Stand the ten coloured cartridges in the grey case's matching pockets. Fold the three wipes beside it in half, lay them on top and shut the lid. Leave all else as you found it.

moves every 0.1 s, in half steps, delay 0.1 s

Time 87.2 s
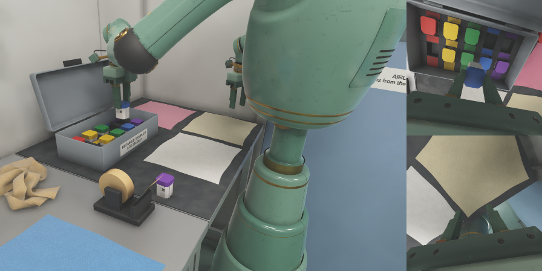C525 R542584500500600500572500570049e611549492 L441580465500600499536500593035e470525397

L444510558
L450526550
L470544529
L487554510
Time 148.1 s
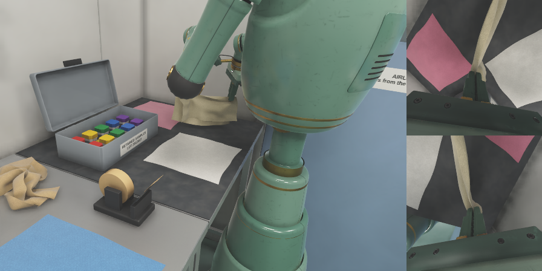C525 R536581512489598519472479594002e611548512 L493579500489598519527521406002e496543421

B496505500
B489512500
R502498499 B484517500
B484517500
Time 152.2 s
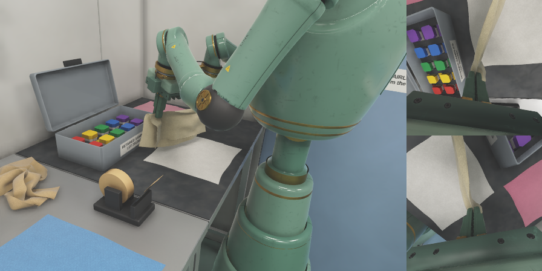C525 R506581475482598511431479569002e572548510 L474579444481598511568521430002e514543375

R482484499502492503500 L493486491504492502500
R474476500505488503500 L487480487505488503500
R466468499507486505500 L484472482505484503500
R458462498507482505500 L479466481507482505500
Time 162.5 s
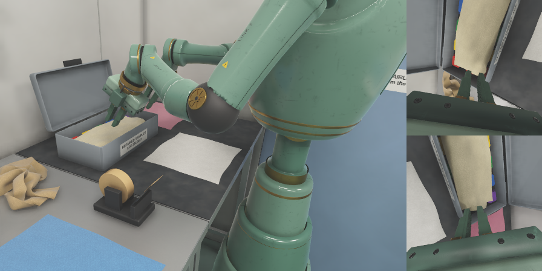C525 R460581475454587518419450532014e542535509 L443582433454587518580550468014e510541364

hold
hold
R502500499e505508491
Re517520474
Re526528462
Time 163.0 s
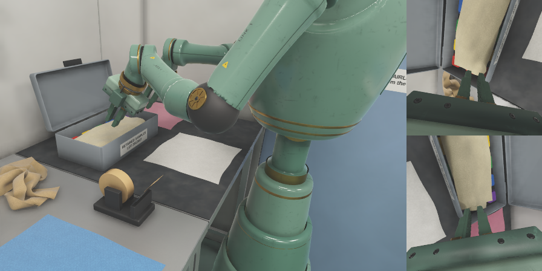C525 R460581475454587519419450532014e542536509 L443582433454587518580550468014e510541364

R502498499e528528455
R502500499e525524455
Re516514469
hold
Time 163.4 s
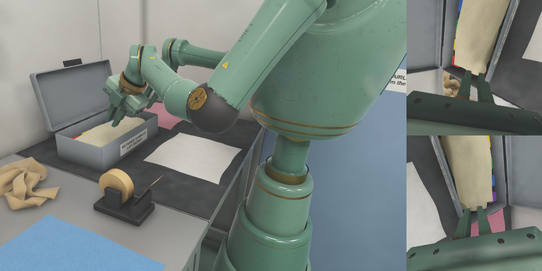C525 R460581475454587518419450532014e548541500 L443582433454587518580550468014e510541364

hold
R518504501499500496504 L518504501499500496504
R540508502497500490510 L538508503497500490510
R558514502493500485500 L557512504493502485500
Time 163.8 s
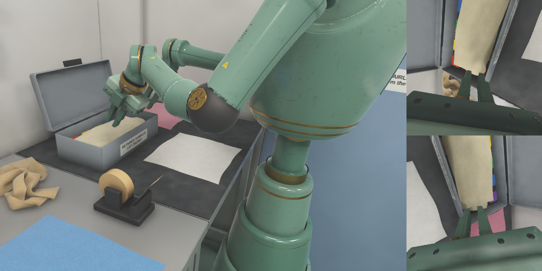C525 R461582475455587518419452532018e549542498 L444583433455587518581549468018e511541364

R571518503492502481507 L569516504492502481507
R579520504491502479500 L578520505491502479500
R585522501490502477507 L583522505490502477507
R588522502491502476500 L585520504489500476500
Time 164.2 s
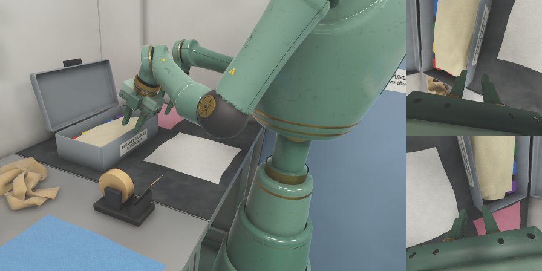C525 R476585475467593513413464535031e559546498 L458586434467593514586536465031e516544366

R589522503491502476508 L587520503490500475508
R588526502490502475500 L587526503490502475500
R585532501490502475500 L582532504490502475500
R575542502493502478500 L575542504491500479500
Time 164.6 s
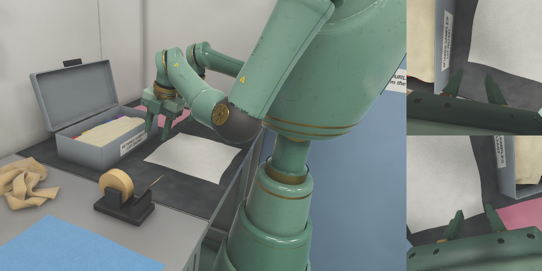C525 R495590476483598506409482538046e571550496 L477591435484598507591517462046e523547370

R568552502494500482500 L568550502492500483500
R554556501496500488500 L554554501496500488500
R541552501498500491503 L538552500498500491503
R527542499498500494500 L527542499498502494500
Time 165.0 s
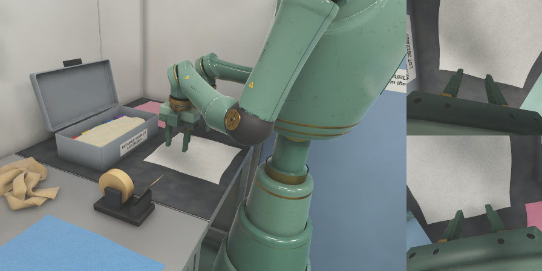C525 R509601476496600501408496539046e580551498 L491602435497600502592504461046e529549372

R517532499 L519532498
R510516500499500498500 L509516498499500498500
L503504500
R500500500
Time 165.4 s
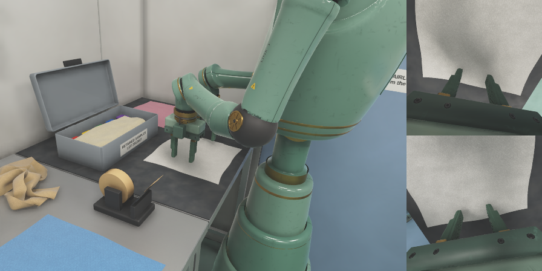C525 R514608476499600500408499539049e582551499 L495609435500600500592500461049e530550372

R500500500
hold
hold
R500504500 L502504499
R500510500 L502510499
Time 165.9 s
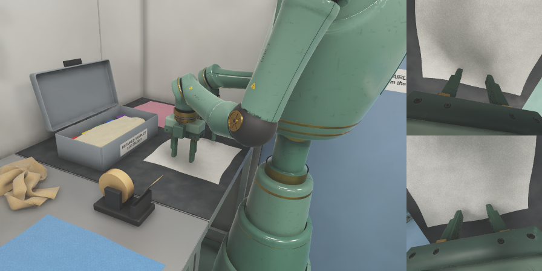C525 R514608476499600500408499539049e582551499 L495609435500600500592500461049e530549372

R500516500 L502518499
R500518500 L500520500
R500514500 L500516500
R501510502 L503510500
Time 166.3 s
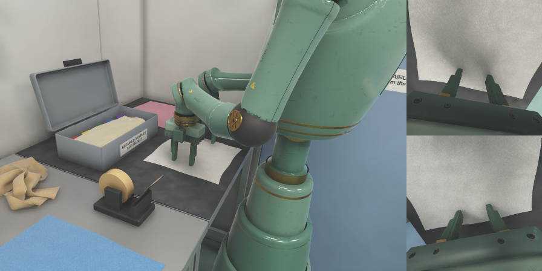C525 R514611476500600500408499539049e582551500 L495612435500600500592500461049e530549372

hold
hold
L500500500
hold
R500500500
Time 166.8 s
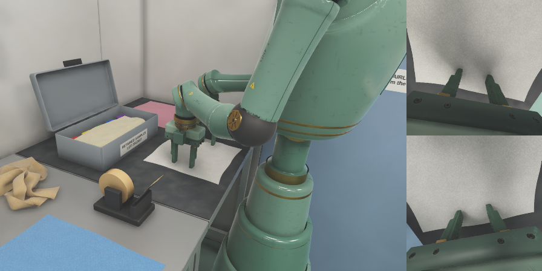C525 R514613476500600500408499539049e582551500 L496614435500600500592500461049e530549372

R500502500 L500502500
R500504500 L500504500
R500504500 L500504500
R500504500 L500506500500500500497
R500506500500500500497 L500506500500500500509
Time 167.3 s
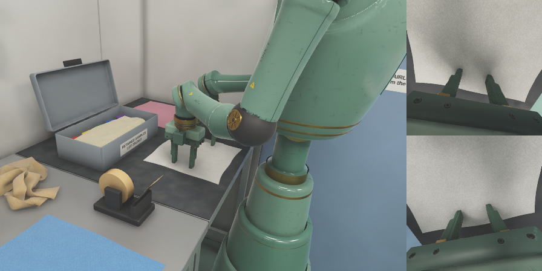C525 R514613476500600500408499539049e581551500 L496614435500600500592500461049e530549372

L500504500
hold
R500504500
hold
hold
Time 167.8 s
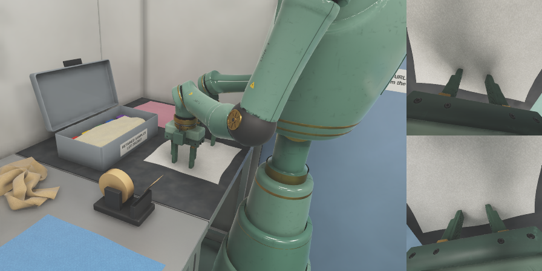C525 R514613476500600500408500539046e581551500 L496614435500600500592500461048e530549372

R500504500500500500496 L502504499500500500494
hold
hold
L500506500
R500504500500500500492 L500506500502500499493
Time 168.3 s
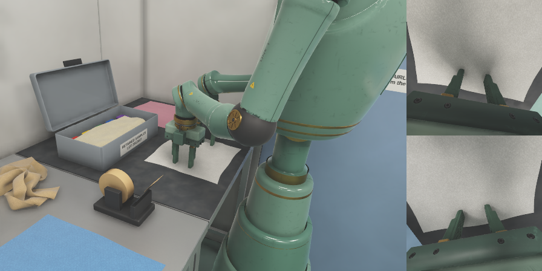C525 R514613476500600500408500539043e581551500 L496614435500600500592500460042e530549372

hold
L500504497
hold
R500504500500500500494 L499504498500500500494
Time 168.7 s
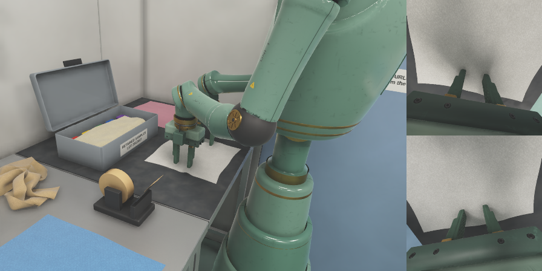C525 R514613476500600500408500539036e581551500 L496614435500600501592500460035e530549372

hold
L500506497
hold
R500504500500500500493 L500506497500498500493
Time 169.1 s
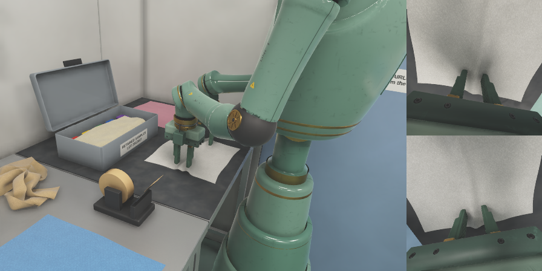C525 R514613476500600501408500539030e581551500 L496614435500600501592500460030e530549372

hold
L499504498
hold
R500504500500500500493 L499506498500500500493
hold
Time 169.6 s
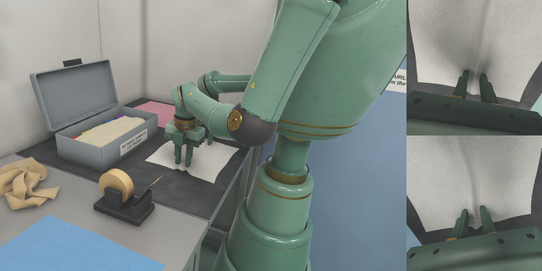C525 R514613476500600501408500539024e581551500 L496614435500600501592500461023e530549372

hold
L500504497
R501506502500500500493 L500504497500500500494
R501504502
hold
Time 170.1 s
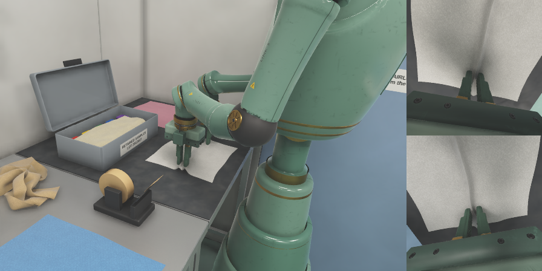C525 R514613476500600500408499539011e581551500 L496614435500600501592500461012e530549372

L499506498
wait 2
R500506503500500500495 L499504498498500501494
R500506503500500500495 L499504498498500501494
L500504500500500500495
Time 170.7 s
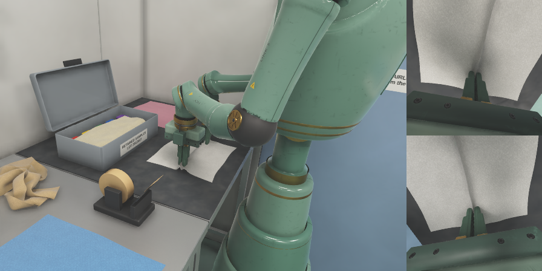C525 R514613476500600500408499539003e581551500 L496614435500600501592500461002e530549372

R500504503 L500506500
hold
R500504503500500500495
L500504500
hold
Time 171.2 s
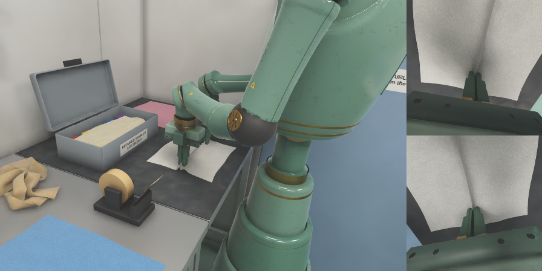C525 R514613476500600500408500539002e581551500 L496614435500600501592500461002e530549372

hold
hold
hold
L500506500
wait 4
R498496501 L499496498
R497484502501500502500 L497484500501500502500
R496470501502502503500 L494470499501500504500
R497458500502502506500 L496460498501502504500
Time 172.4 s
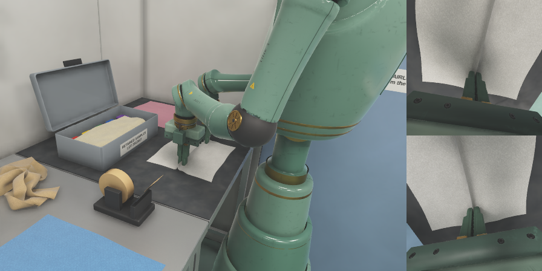C525 R513612476499600500408499539002e582551500 L495613435499600501592501461002e530549371

R497450500503500508500 L496450498502502506500
R494446499505500506500 L494444499503500508500
R493444501504502505500 L493444501502500509500
R493444501502502506500 L493444501501502507500
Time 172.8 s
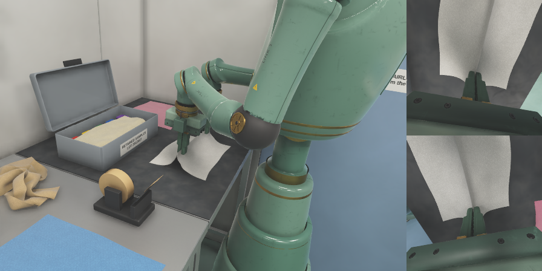C525 R512601476494600503408493539002e584551499 L494602435495600504592506460002e531550369

R490444500503500508500 L490444500501502507500
R489444499505500506500 L487444500502500506500
R482446499505500506500 L482446499503500508500
R472450500505500509500 L473450498503500510500
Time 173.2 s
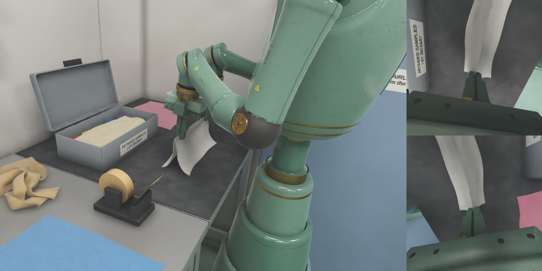C525 R510589476489599505409488540002e583552494 L492590435489599505591512460002e532550370

R463454499505500509500 L465454497503498510500
R458456498505498509500 L459456497503498510500
R455458498506498511500 L459460497503498510500
R455462498504498512500 L459460497505498509500
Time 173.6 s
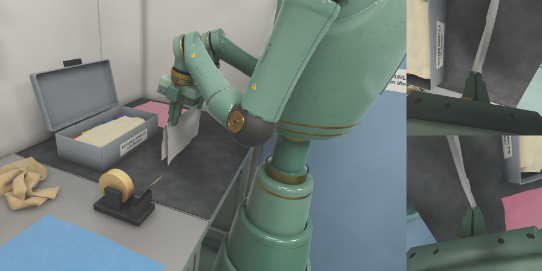C525 R504580476483598507410482539002e577551489 L486580435483598507590518461002e529549372

R456462496503498510500 L458460498505498509500
R456460496503498510500 L456460496504498512500
R455458498506498511500 L458460498504498512500
R453460499506498511500 L456462496503498510500
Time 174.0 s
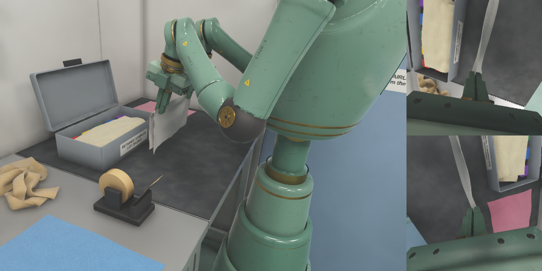C525 R493570475475596510411473537002e569550487 L475571434475596511589527463002e524548372

R452464500503498510500 L455464498503498510500
R450468501503498510500 L452468500504498512500
R447474504504500512500 L447474504506498511500
R445482505505500509500 L445482505505500509500
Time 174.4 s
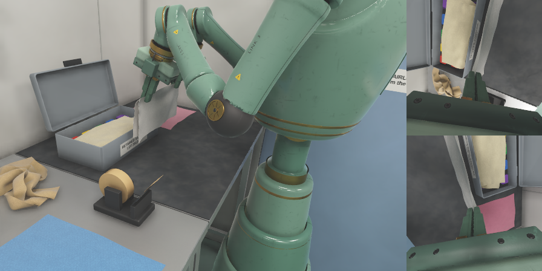C525 R482562475467594513413465535002e560547487 L465563434467594513587535465002e518545373

R443490509503500508500 L445490508503500508500
R443494512502500509500e460480539 L442496510503500508500
R443498512502498509500 L443500512503500508500
R443500512502498509500 L443500512505500509500
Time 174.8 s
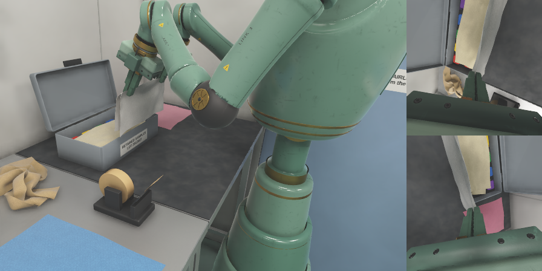C525 R470559477462591516415459534002e550543492 L453560435462591515585541466002e510541373

R443502512502500509500 L442500510505500509500
R442500510502500509500 L442500510502500509500
R443500512503500508500 L443500509502500509500
R443502512505500509500 L445500511503500508500
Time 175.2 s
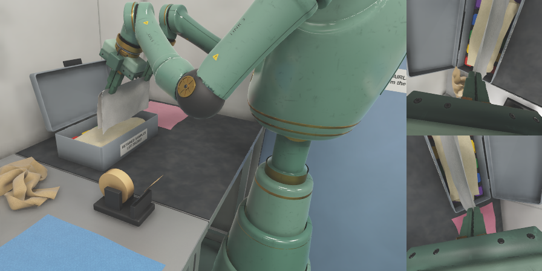C525 R457560479457589517418454533002e542538497 L440561438457589517582546467002e503537374

R443502512503500510500 L443502512503500508500
R444500513502500509500 L443502512505502509500
R444504513502500509500 L444504513505502509500
R447508514502498509500 L447508514503500508500
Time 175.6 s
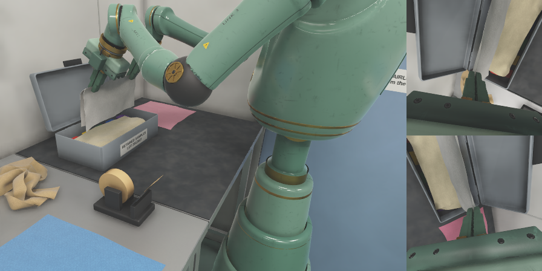C525 R444560482452586520421448532002e534531499 L427561440452586519580552468002e498532376

R456512515503498508500 L454512513502500506500
R464514513502500506500 L464514513502500506500
R475514510501500504500 L475514510502500506500
R483510508 L485512507
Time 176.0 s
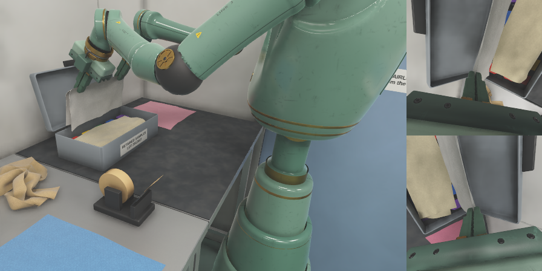C525 R434563485448583521423444530002e529526500 L416563443448583521577556469002e494528379

R492506503500500503500 L494506502
R498502501
hold
hold
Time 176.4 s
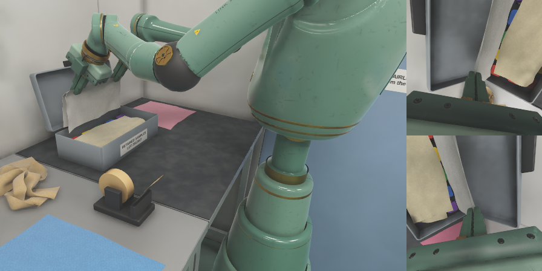C525 R431564486447582521424443530002e528525500 L414565444447582521576557469002e493527380

hold
hold
L500498500
R500500500 L498500501
R497504502 L495504504
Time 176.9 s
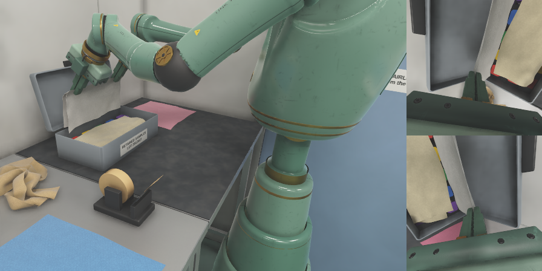C525 R431564486447582521424443530002e528525500 L414565444447582521576557469002e493527380

R492510503 L491510505
R488514504 L489514506501498502500
R489518506 L489518506
R494522505 L491522505
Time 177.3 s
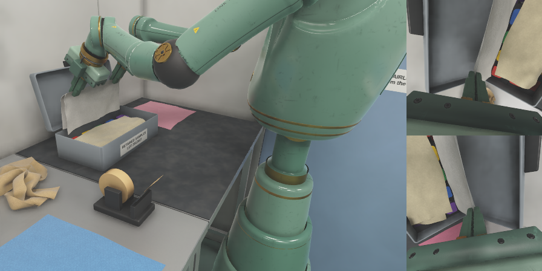C525 R429566486447582521424443530002e527524499 L412567445447582521576557470002e492527382

R500526503 L498526501
R510526497 L510526497
R519522492 L519522492
R524518491 L523518490
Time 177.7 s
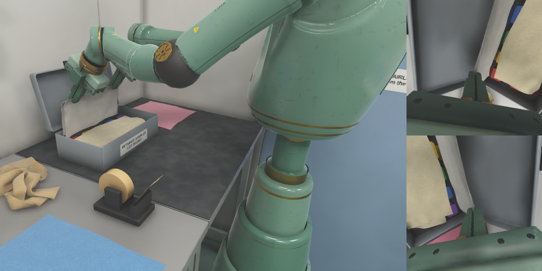C525 R429572487447582521424443530002e527524499 L412573445447582521576557470002e493527383

R525518490 L525518490
R524518491502500499500 L525520490
R524520491 L524520491
R524520491499500498500 L524520491499500498500
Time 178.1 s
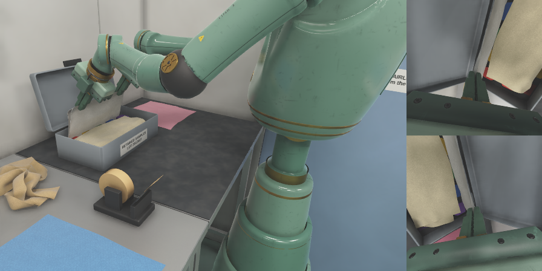C525 R434576485447582521424443530002e531528499 L417577443447582521576557470002e496531380

R523520490 L523520490
R524520491 L524520491499500498500
R524520491500500497500 L524520491
R524522491 L524520491499500498500
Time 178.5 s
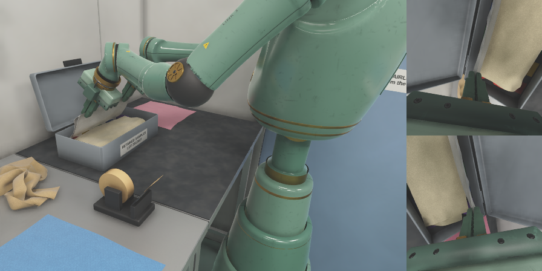C525 R439581483447582521423443530002e535532500 L422582441447583520577556470002e500534377

R523520490499500498500 L523520490499500496500
R523520490499500498500 L523520490
R524520491499500496500 L523520490499500498500
R524520491 L524522491498500497500
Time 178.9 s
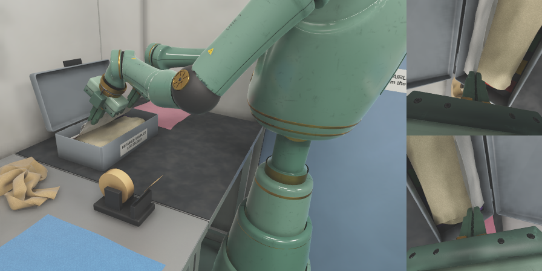C525 R444586481449584520422445531002e538535499 L427586439449584520578555470002e503536374

R524522491498500497500 L524520491
R522522493498500497500 L524522491499500496500
R522522493499500496500 L519522492499500496500
R518518494499500496500 L517518492499500496500
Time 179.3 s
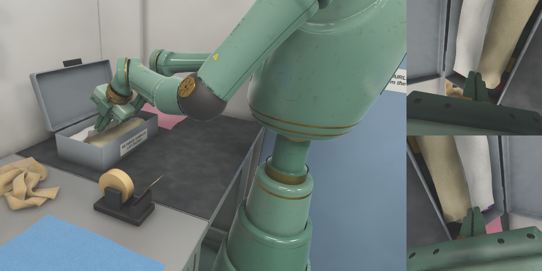C525 R449590479452585519421448531002e541537499 L432591437451585519579552469002e506538372

R513514494 L515516493
R510512497499500498500 L510512497499500498500
R506506498 L506506498
R504502499
